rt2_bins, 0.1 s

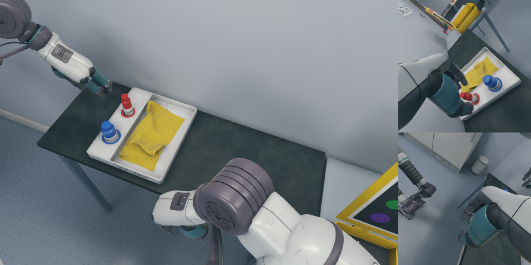R 436 -178 175, 1 -20 -98, -6 98 -20, 32, tips 21 32 153, 30 84 155, 6 84 155. L 661 247 192, 24 0 -97, -5 100 -1, 46, tips 21 -25 154, 30 -92 154, 5 -91 154. Base. Camera 314 -240 777, 51 20 -84, 43 -90 4

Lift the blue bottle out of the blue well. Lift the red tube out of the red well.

0 135 141 127 129 128 128 146 128 126 128 128 131 128 128 131 128 130 127 126 128 131 128 156 128 128 128 128 128 128 128 128 128 128 128 128
